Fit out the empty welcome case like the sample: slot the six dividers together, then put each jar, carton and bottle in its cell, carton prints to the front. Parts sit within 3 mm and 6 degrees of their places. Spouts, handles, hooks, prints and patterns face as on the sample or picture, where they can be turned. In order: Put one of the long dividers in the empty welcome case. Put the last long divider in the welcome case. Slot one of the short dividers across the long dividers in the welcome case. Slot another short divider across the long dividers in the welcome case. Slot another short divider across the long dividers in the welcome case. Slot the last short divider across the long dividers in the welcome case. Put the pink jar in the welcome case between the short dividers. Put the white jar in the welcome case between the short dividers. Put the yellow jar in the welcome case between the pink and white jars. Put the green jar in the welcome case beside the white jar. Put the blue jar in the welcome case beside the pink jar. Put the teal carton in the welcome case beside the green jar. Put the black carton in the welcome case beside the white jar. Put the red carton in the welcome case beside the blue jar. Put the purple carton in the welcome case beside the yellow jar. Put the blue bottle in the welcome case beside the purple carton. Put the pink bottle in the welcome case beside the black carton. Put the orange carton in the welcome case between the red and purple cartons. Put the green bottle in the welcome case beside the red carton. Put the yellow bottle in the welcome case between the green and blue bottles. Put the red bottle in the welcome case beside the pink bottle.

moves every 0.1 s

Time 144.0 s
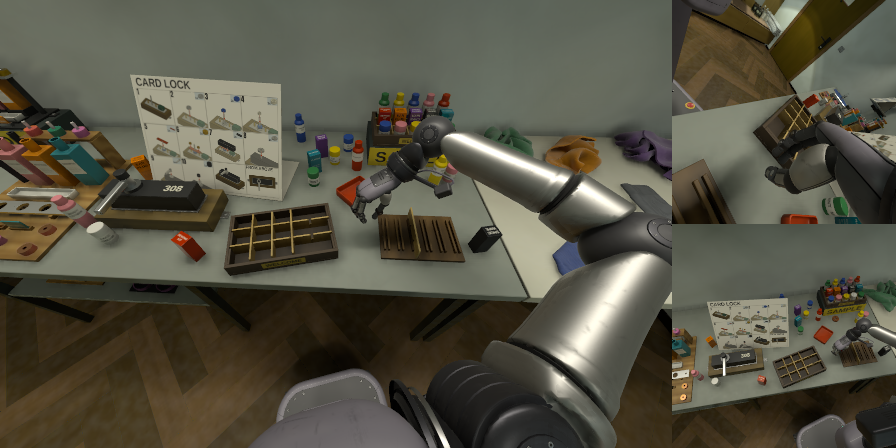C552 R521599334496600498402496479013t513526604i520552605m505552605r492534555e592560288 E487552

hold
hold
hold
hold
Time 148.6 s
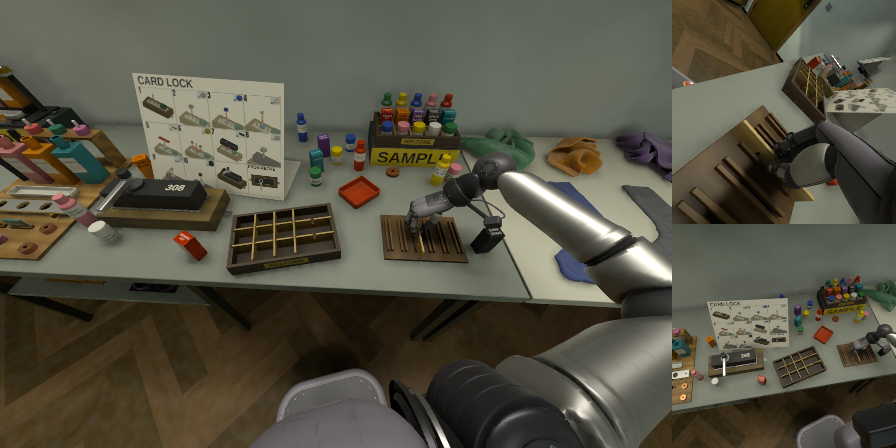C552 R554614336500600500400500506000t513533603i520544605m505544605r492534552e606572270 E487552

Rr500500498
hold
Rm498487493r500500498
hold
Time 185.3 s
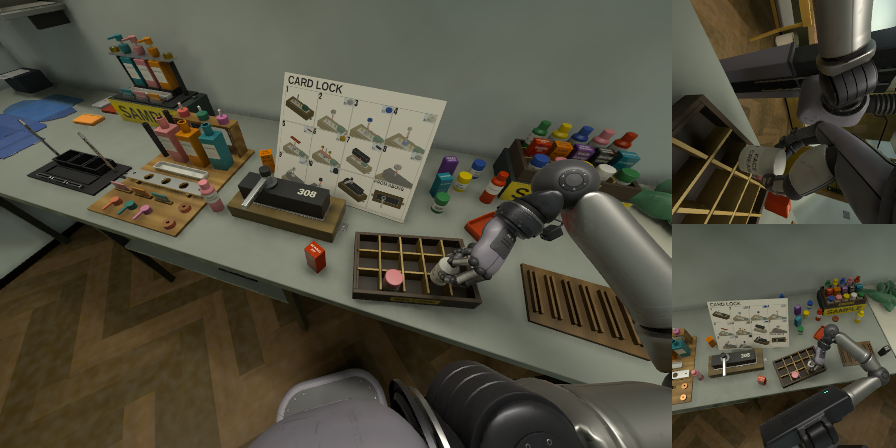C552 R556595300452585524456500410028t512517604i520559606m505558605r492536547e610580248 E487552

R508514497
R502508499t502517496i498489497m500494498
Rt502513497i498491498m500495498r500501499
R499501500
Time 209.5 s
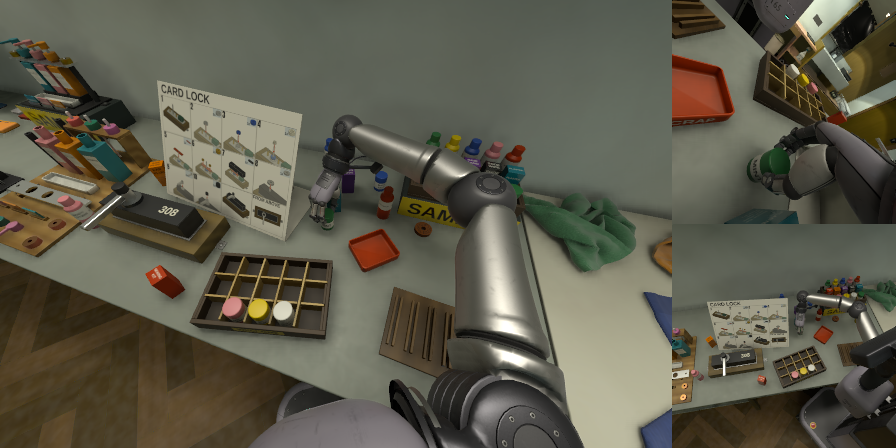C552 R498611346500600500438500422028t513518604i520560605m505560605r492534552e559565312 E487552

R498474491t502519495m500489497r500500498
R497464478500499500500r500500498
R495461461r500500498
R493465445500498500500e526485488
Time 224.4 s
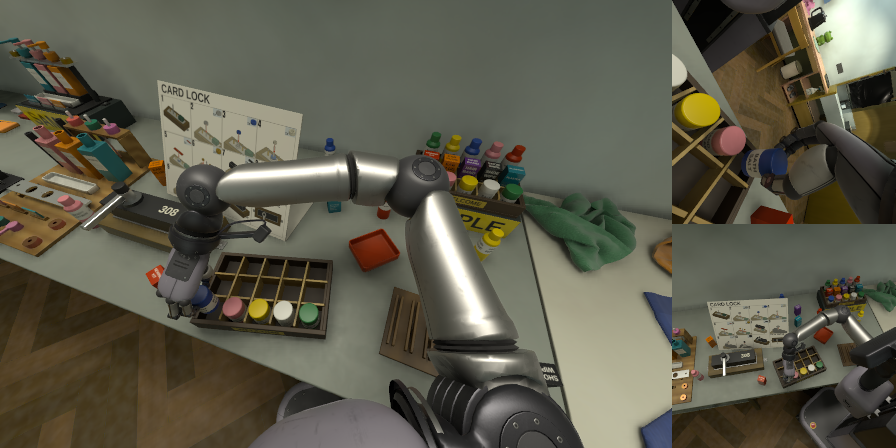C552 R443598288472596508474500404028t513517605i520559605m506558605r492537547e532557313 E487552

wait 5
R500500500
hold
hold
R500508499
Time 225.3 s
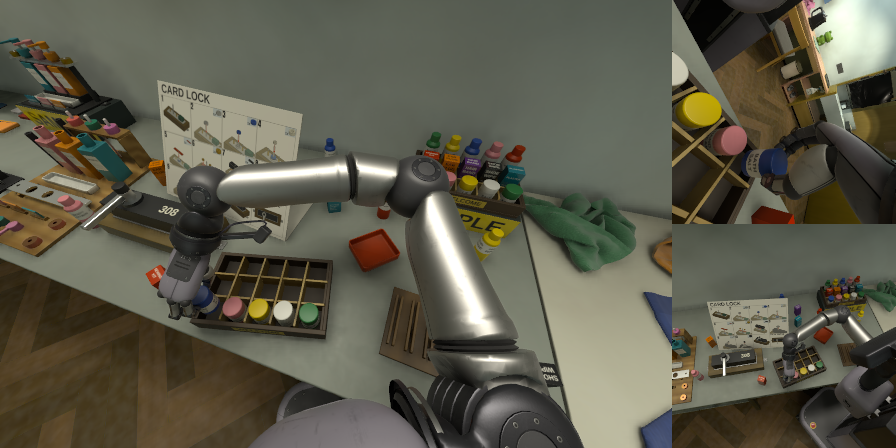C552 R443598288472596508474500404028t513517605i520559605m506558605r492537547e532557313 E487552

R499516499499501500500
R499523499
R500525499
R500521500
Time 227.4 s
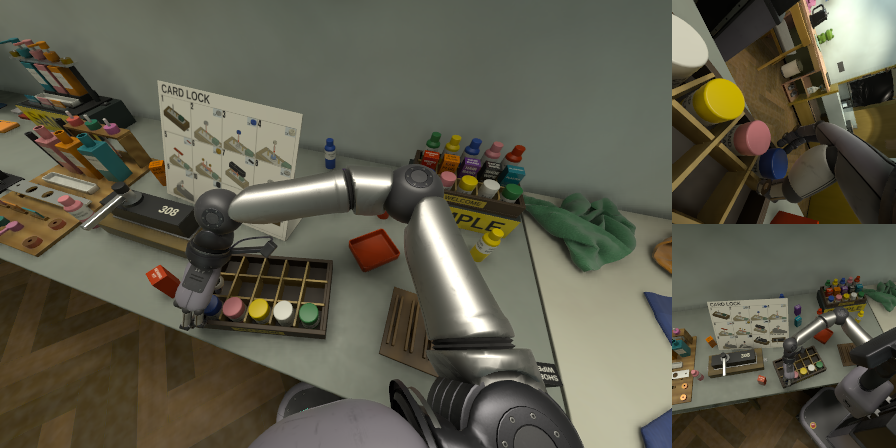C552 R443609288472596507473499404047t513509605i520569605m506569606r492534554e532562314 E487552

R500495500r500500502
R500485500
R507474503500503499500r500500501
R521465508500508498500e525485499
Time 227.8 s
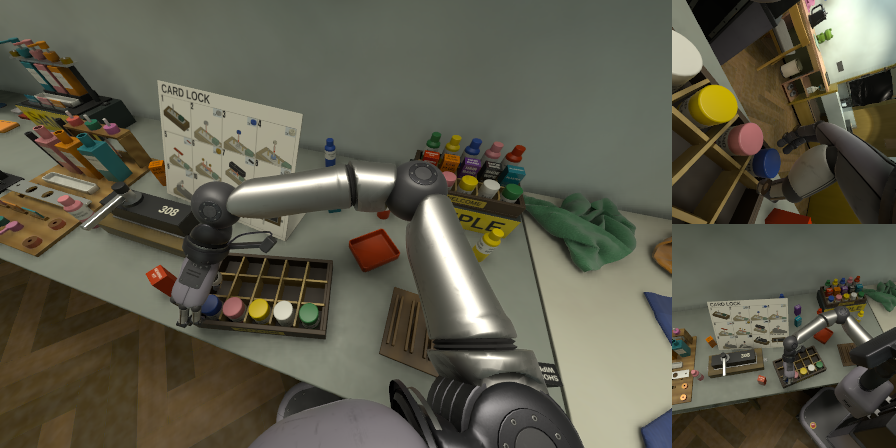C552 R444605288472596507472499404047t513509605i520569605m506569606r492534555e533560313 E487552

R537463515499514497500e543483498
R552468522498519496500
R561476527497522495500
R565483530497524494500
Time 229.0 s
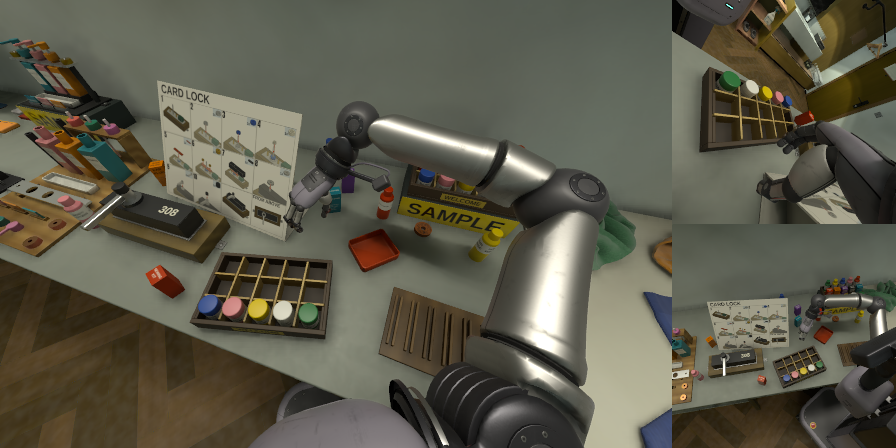C552 R492591328494600508414499449047t513509605i520569605m506569606r492534555e576555303 E487552

R523500573495523496500e490505507
R521502574495523497500e483505511
R519506571495521497500
R517511565496519498500
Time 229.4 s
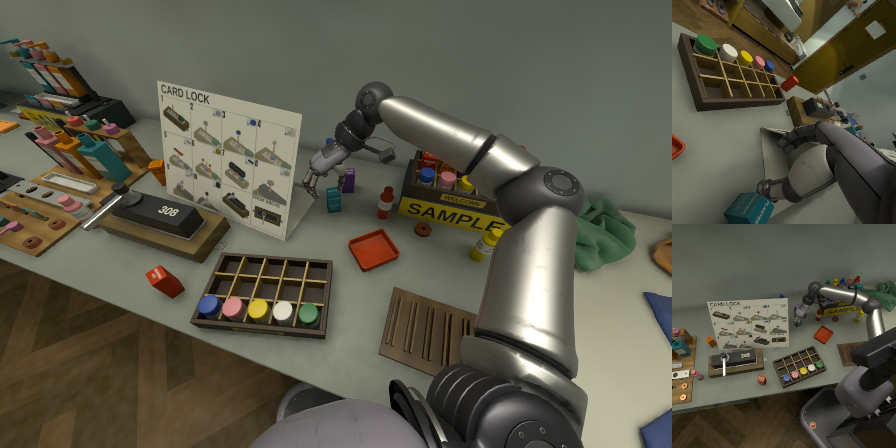C552 R498592348498600503405499469047t513509605i520569605m506569606r492534555e572557305 E487552

R513515551497515498500
R508516532499510499500
R503513515
R501508505
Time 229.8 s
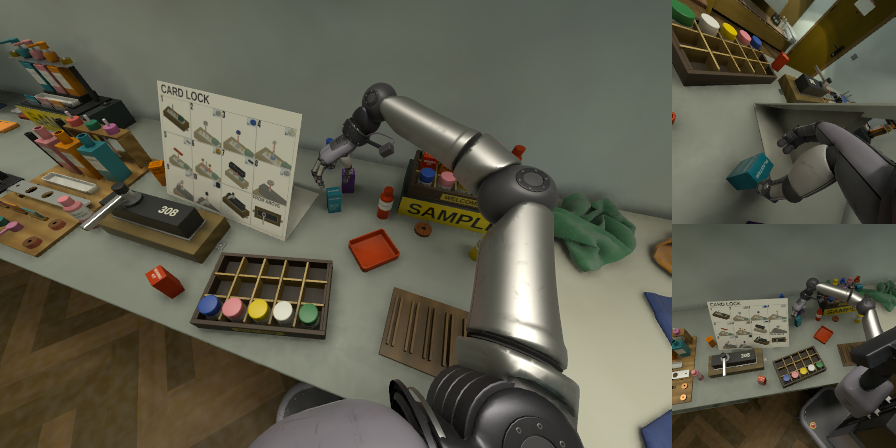C552 R502597361500600500402500482047t513509605i520569605m506569606r492534555e567558308 E487552

hold
R499501500500500500500
hold
hold
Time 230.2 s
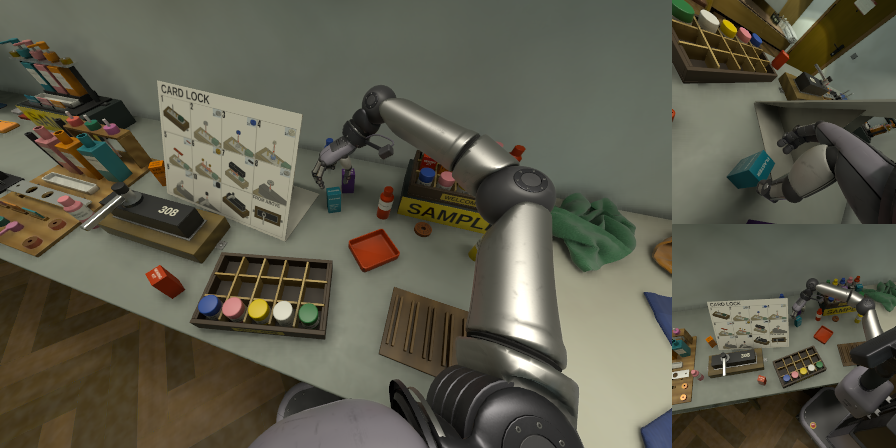C552 R502598362500600500402500482047t513509605i520569605m506569606r492534555e567559308 E487552

hold
R499507498500501500500
R500515498500502500500
R500521498
R500521499
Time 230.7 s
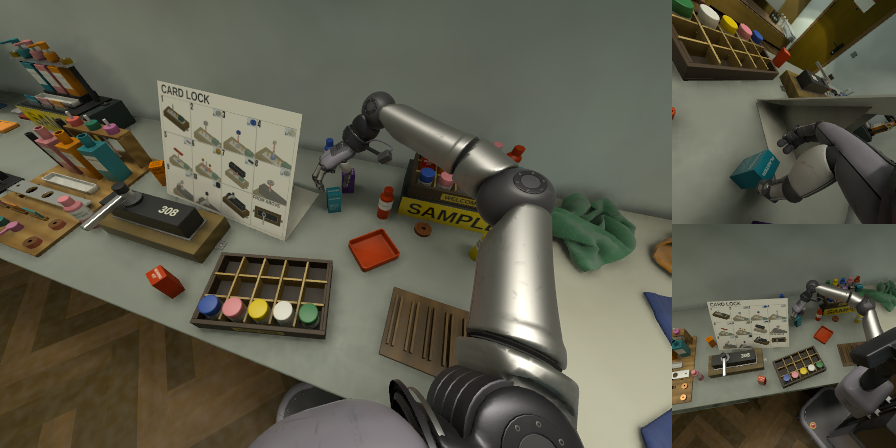C552 R502601361500600500401500484047t513509605i520569605m506569606r492534555e568560308 E487552

R499518499
R499515499
R499509499
hold
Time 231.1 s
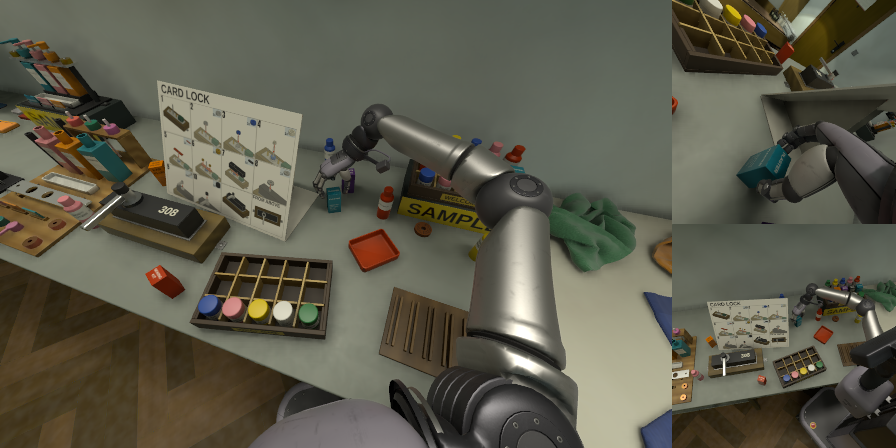C552 R502606361500600500401500484047t513509605i520569605m506569606r492534555e568562308 E487552

hold
hold
hold
Rt500505500i500495500m499494500
hold
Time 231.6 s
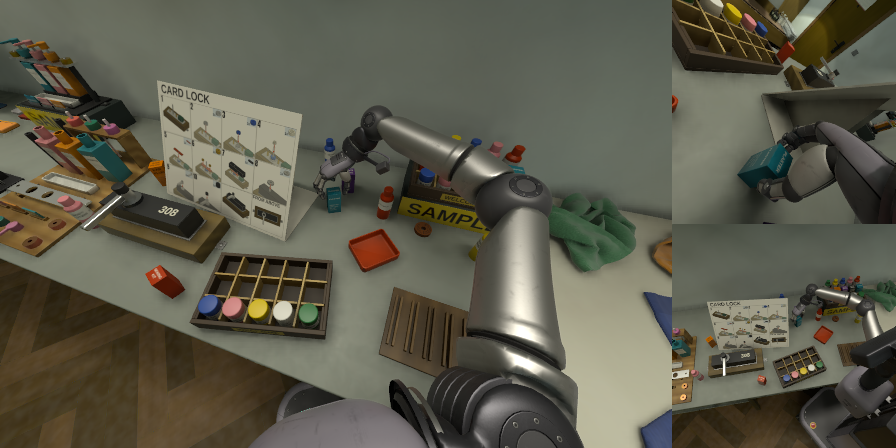C552 R502607361500600500401500484042t513512605i520567605m505566606r492534555e568562308 E487552

Ri500495500m500494500
Rt500504500i500495500m500494500
Rt500504500i500495500m500494500
Rt500505500i500495500m500494500
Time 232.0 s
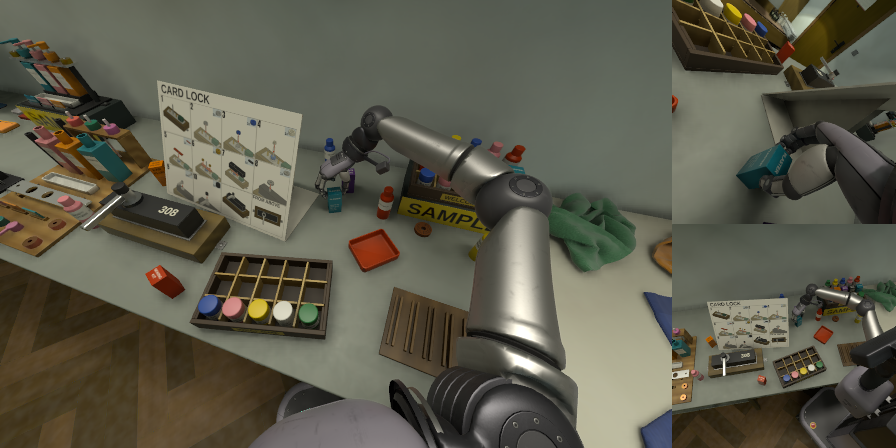C552 R502607361500600500401500484034t513515605i520561605m505561606r492534555e568562308 E487552

Rt500500499i500495500m500500499
Rt500505499i499499500m500497499
Rt501510498i499498499m500495498r500500498
Rt501512498
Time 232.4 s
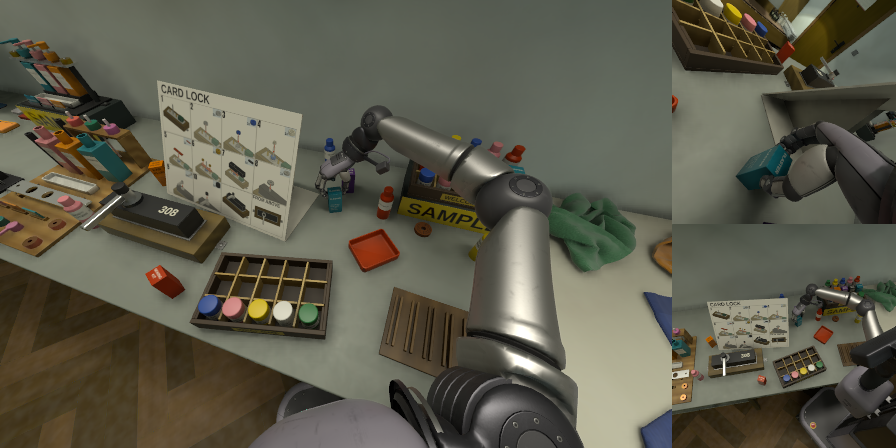C552 R502607361500600500401500484032t513515604i520560605m505560606r492534554e568562308 E487552

R499495498i500496499r500500497
R499486497m500494498
R496476487500499500500t500509499r500500498
R491467472500497500500r500500498e510487493
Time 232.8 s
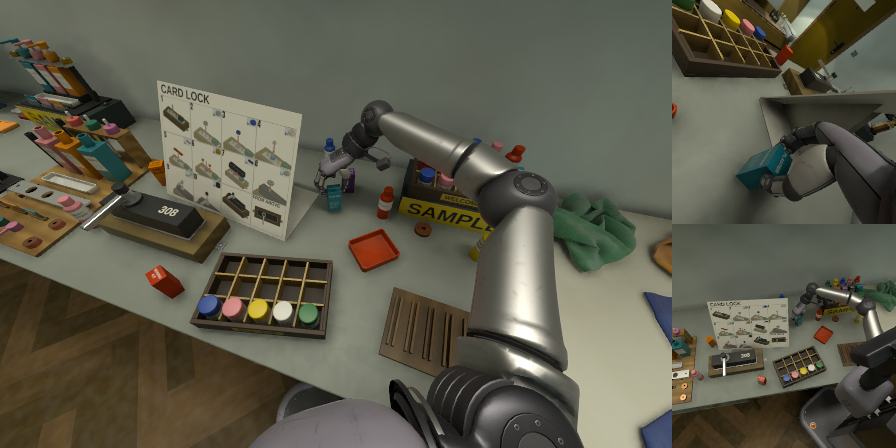C552 R502604360500600500401500484031t513516604i520560605m506560606r492534552e568561308 E487552

R485464455500494500500e515487490
R481464443500492500500r500500498
R479467438500492500500
R480471439500492500500r500500498
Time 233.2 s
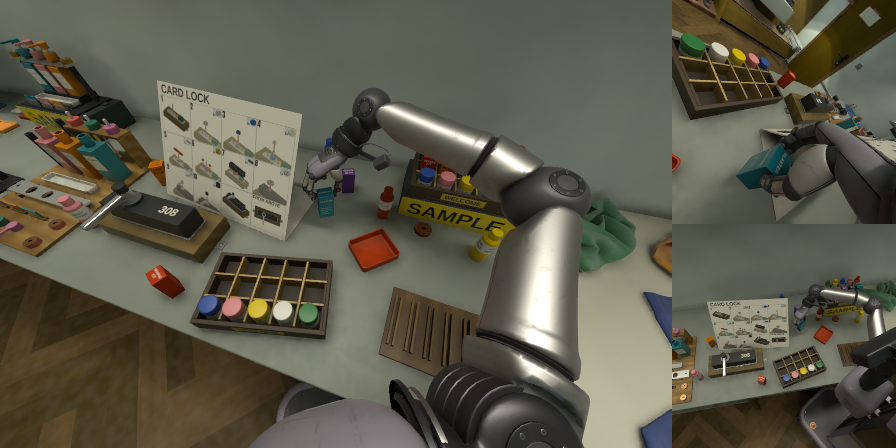C552 R496592343500600500403500476031t513515604i520560605m506559605r492534550e573556305 E487552

R483477448500494499500
R488484462500495500500
R492490477r500501499
R496495488
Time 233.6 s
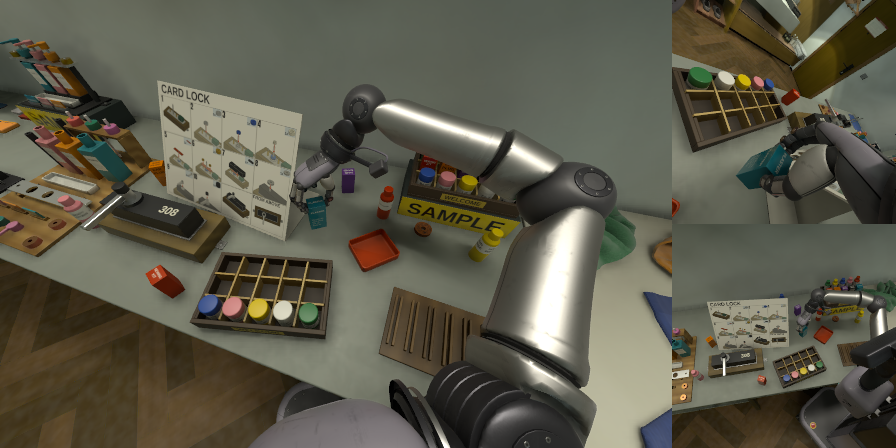C552 R492587332500600501404500471031t513515604i520560605m506559605r492534548e576553302 E487552

hold
hold
Rr499501499
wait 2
B498502497
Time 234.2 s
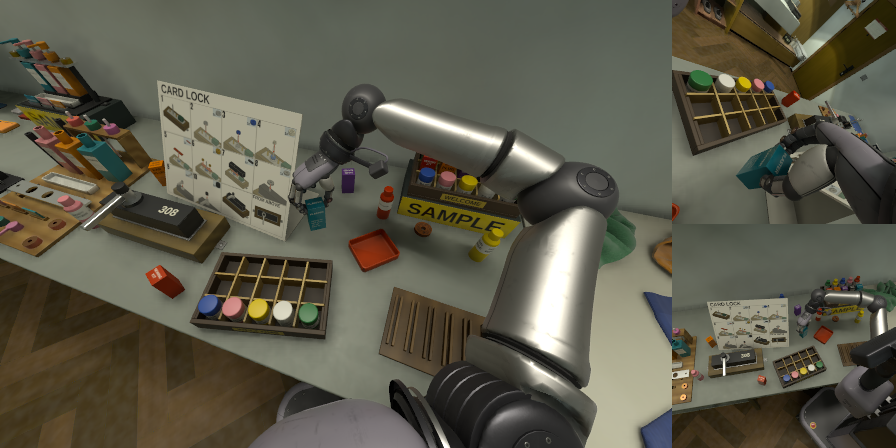C552 R492587331500600500404500471031t513515604i520560605m506559605r491536547e576552302 E487552

B492506487
B484513472
B476520457
B469526445
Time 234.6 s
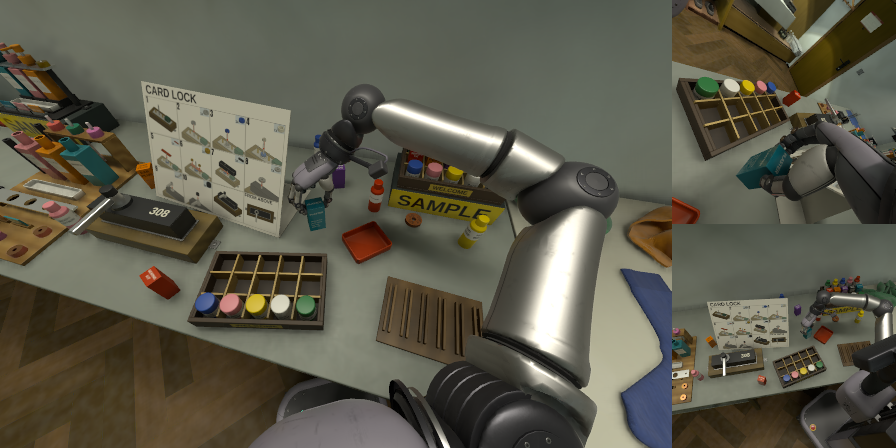C552 R492587331499600500404500471031t513515604i520560605m506559605r491536547e575552301 E487552

B464530436
B461533430
B460535426
B460535426
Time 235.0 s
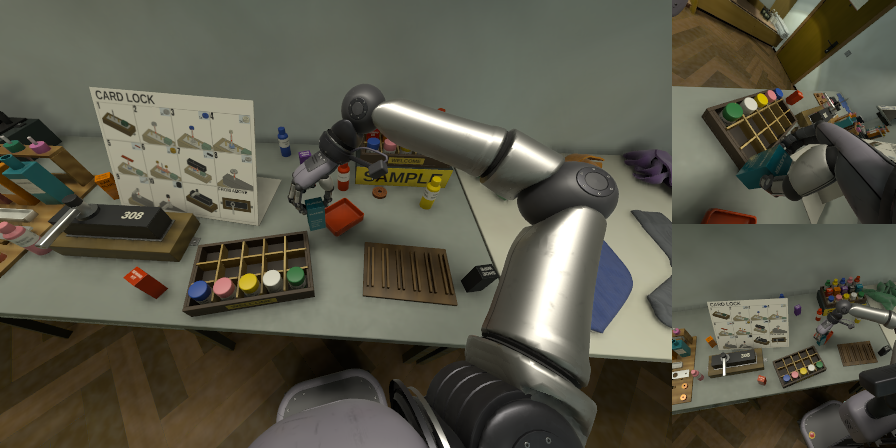C552 R492587331499600500404500471031t513515604i520560605m506559605r491536547e576552297 E487552

B461534430
B465530437
B470525446
B477519458
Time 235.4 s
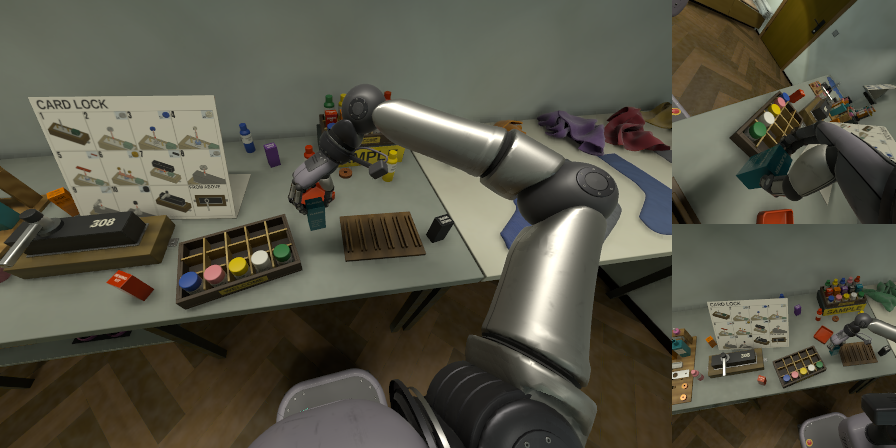C551 R492586331500600501404500471031t513515605i520560605m506559605r491536547e576552303 E487552

B485513472
B493506487
hold
hold
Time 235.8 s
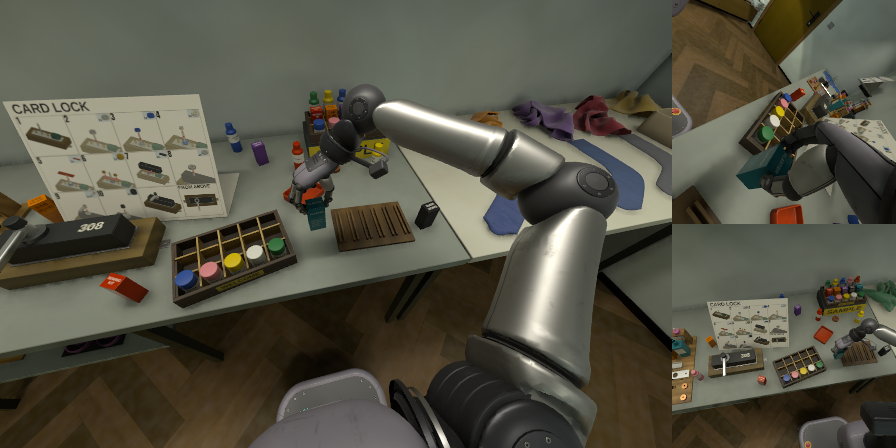C552 R492587331500600500404500471031t513515604i520560605m506559605r491536547e576552302 E487552

hold
hold
R498499498
hold
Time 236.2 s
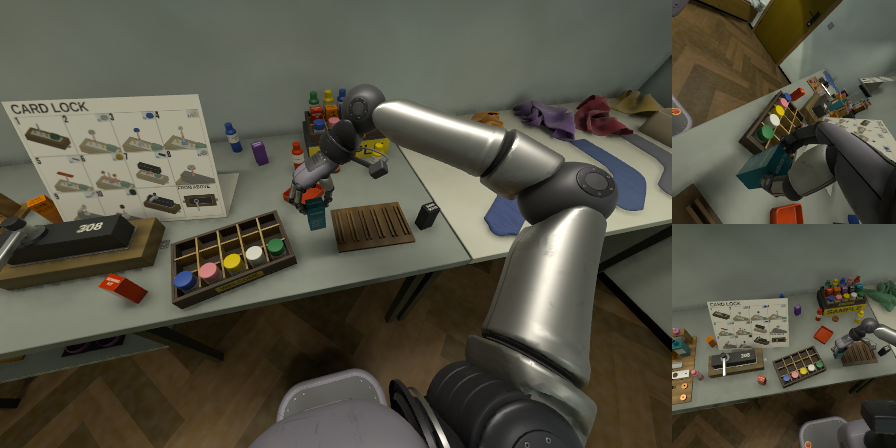C552 R492587331500600500404500471031t513515604i520560605m506559605r491536547e576552302 E487552

hold
R490499499500499500500
R480499499500497500500
R464499500500495500500
R452500500500493500500
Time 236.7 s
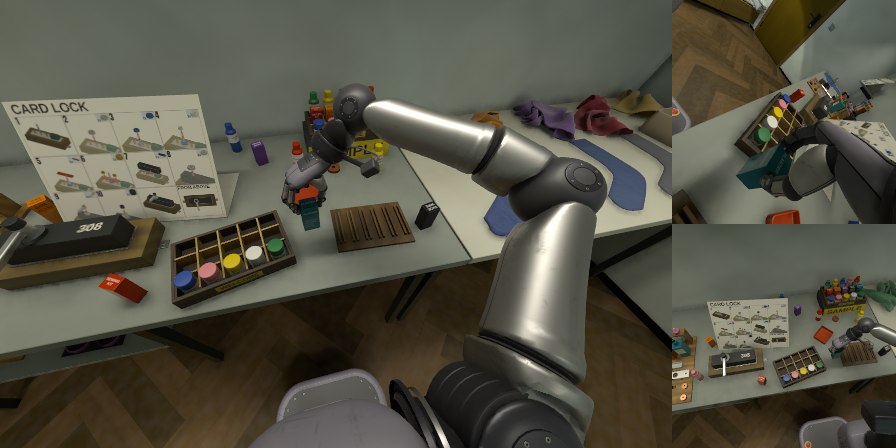C552 R487587331500600500405500468031t513515604i520560605m506559605r491536547e571551304 E487552

R443501500500492500500
R441504499500492500500m499495499
R449511499500493500500e452505515
R461517499500495500500
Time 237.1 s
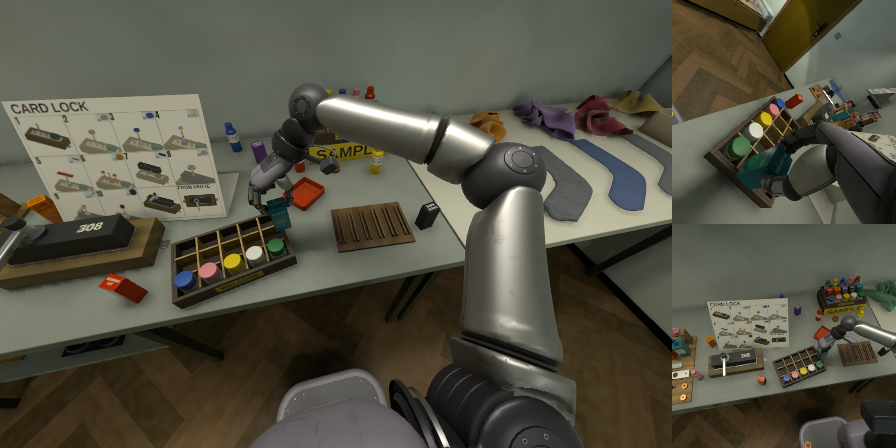C552 R470588331500600500408500460031t513515604i520560605m505559606r491536547e556550309 E487552

R477518499
R489515499
R496510499501499500500
hold
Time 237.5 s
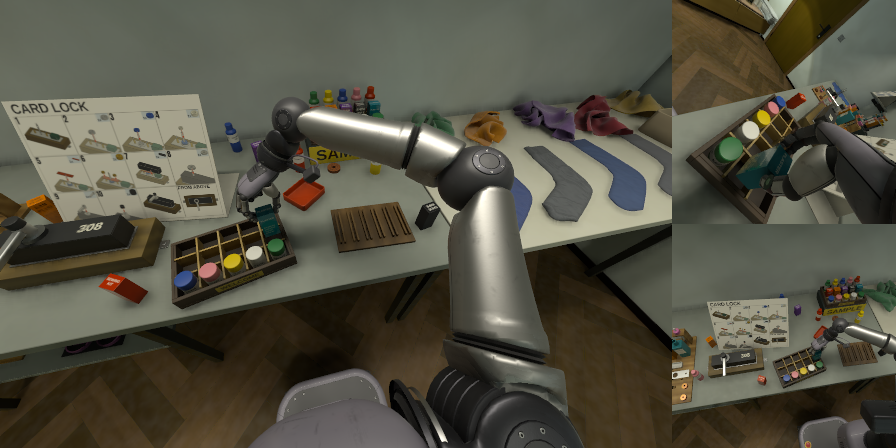C552 R465593331500600500409500458031t513515604i520560605m505559606r491536547e551553311 E487552

hold
hold
hold
R498508498500498501500
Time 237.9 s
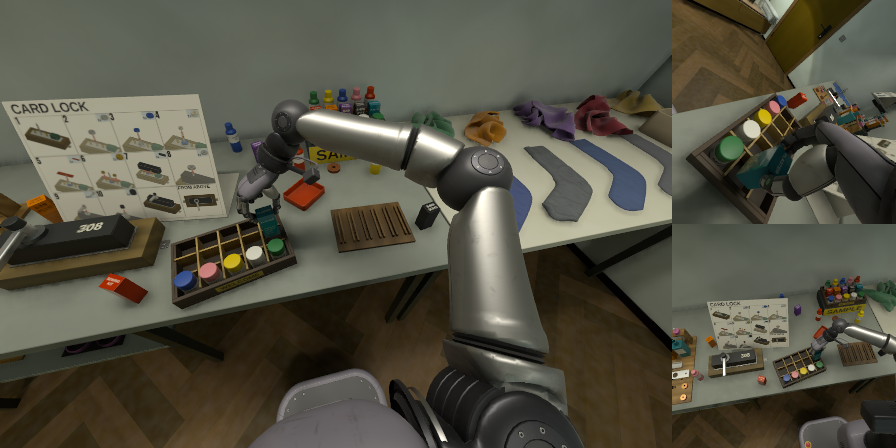C552 R464594331500600500409500458031t513515604i520560605m505559606r491536547e551553311 E487552

R497517498500496501500
R498525498
R498528499
R499523499
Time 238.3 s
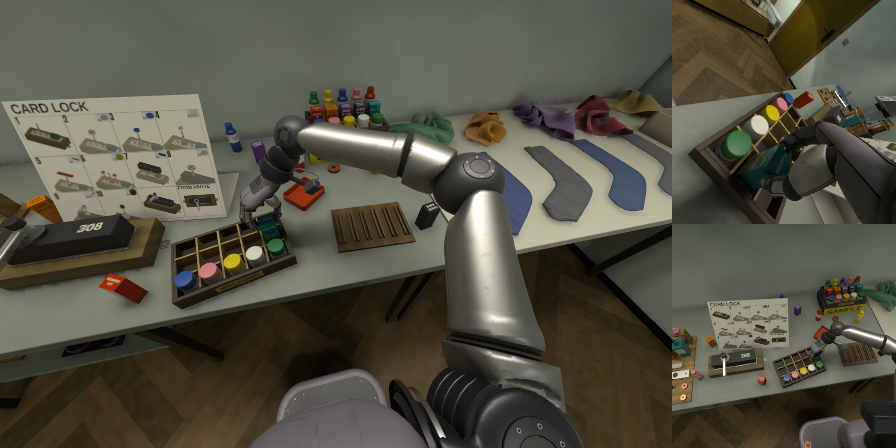C552 R464601331499600500411499455031t513515604i520560605m505559606r491536547e550556312 E487552

R499517499
R500510499
hold
R500503499
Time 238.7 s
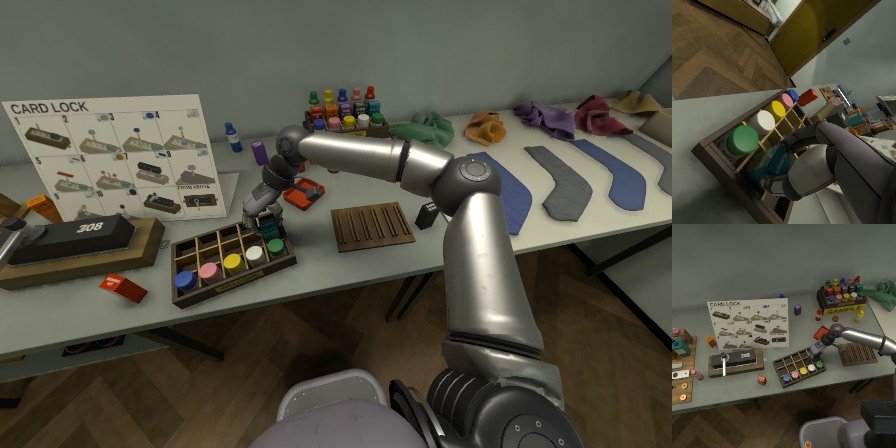C552 R464605331499600500411499455031t513515604i520560605m505559606r491536547e550558313 E487552

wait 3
Rt500505500i500498500m500498500
Rt501500500i500499500m500499500
Rt500499500i500502500m500501500
Rt500497500i500503500m500503500
Rt500497500i500504500m500504500
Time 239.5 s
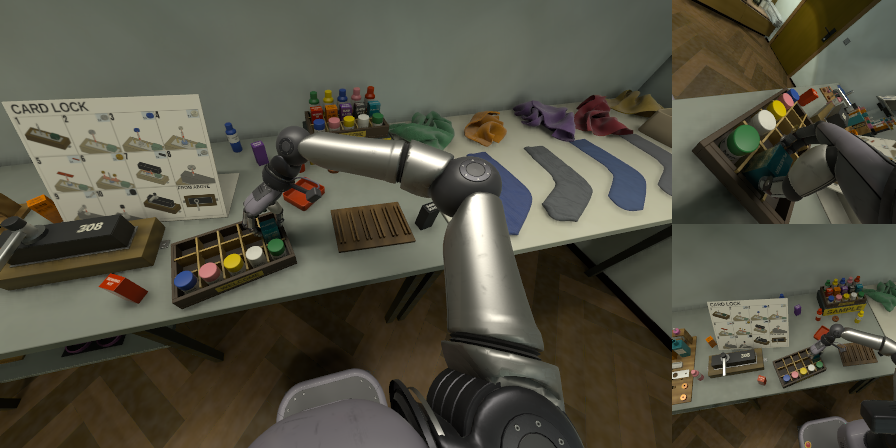C552 R464605331499600500411499455036t513513605i520562605m505562606r491536547e550558313 E487552

Rt500495500i500506500m500508500r500499502
Rt500498500m500506499r500499504
Rr500499504
Rr501499505
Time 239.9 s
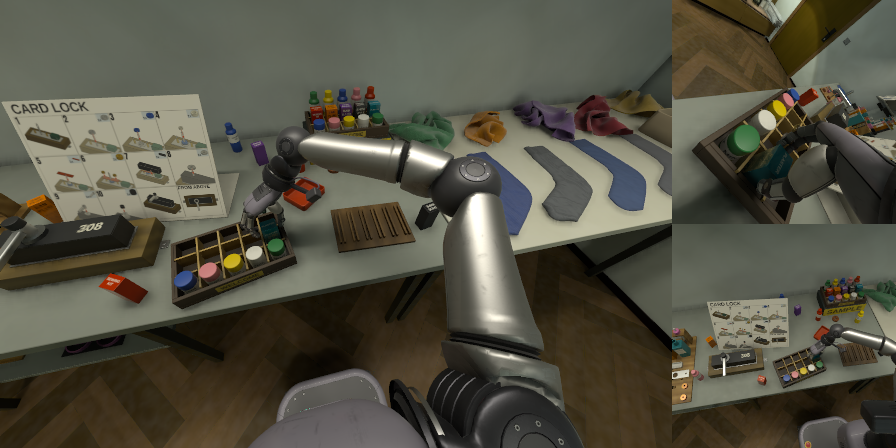C552 R464605331499600500411499455045t513510605i520567605m505568605r491535551e550558313 E487552

Rr501499504
R499495499r500499504
R499486499r500500502
R506475500500503500500
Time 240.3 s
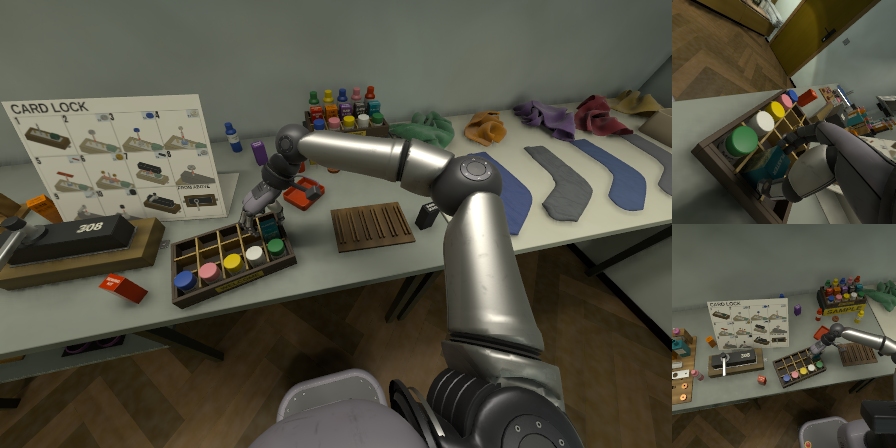C552 R464603331499600500411499455045t513510605i520568605m505568605r492534555e550557312 E487552

R518466502500509500500e521485492
R532465504500515500500e536485488
R544471506500520500500e548487483
R550479507500524500500e553490479
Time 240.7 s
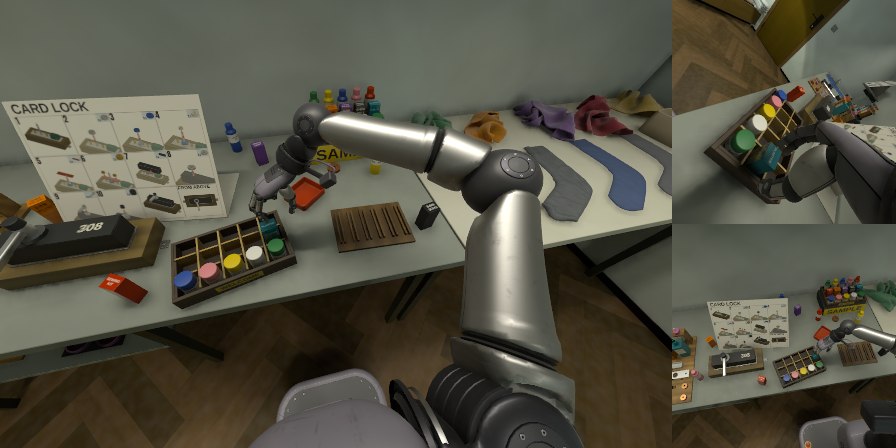C552 R474593333499600500405499469045t513510605i520568605m505568605r492534555e559553309 E487552

R553486507500525500500
R553491507500526500500
R553494507500526500500
R553497508500526500500
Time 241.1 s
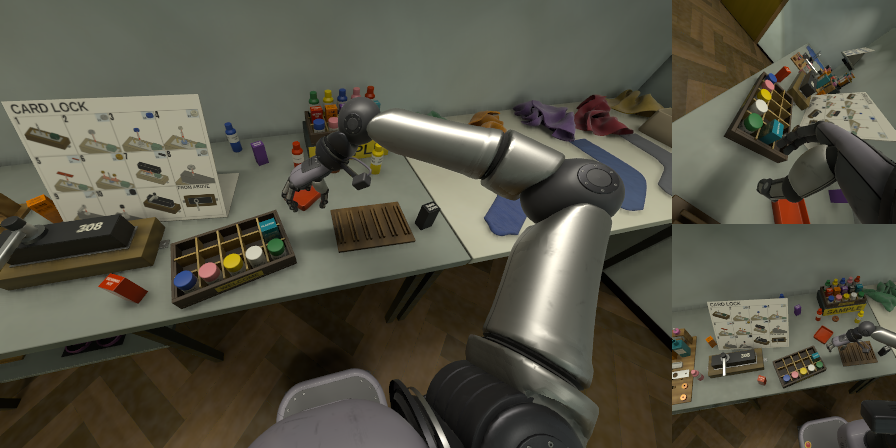C552 R491590335499600501400499497045t513510605i520568605m505568605r492534555e575551301 E487552

R553498508500526500500
R554499508500526500500
R554500507500526499500e538513469
R554500507499526499500
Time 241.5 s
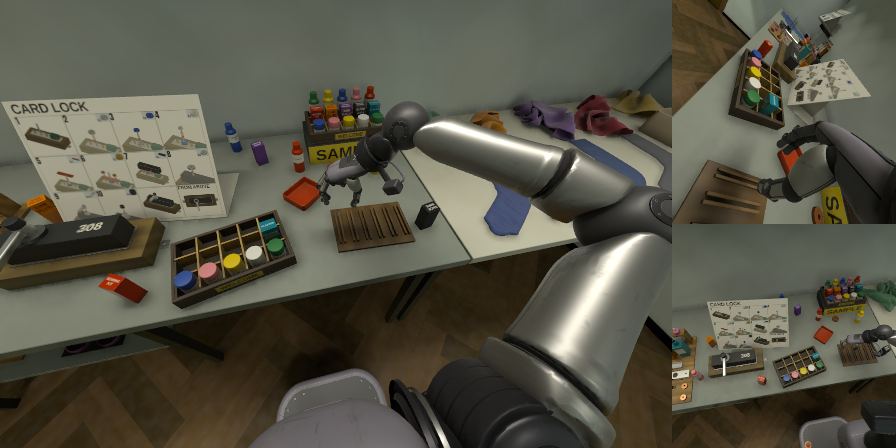C552 R508590338499600501403499525045t513510605i520568605m505568605r492534555e589553292 E487552

R553500508499526499500
R553500508500526500500
R553500508500526500500
R554500508500526500500
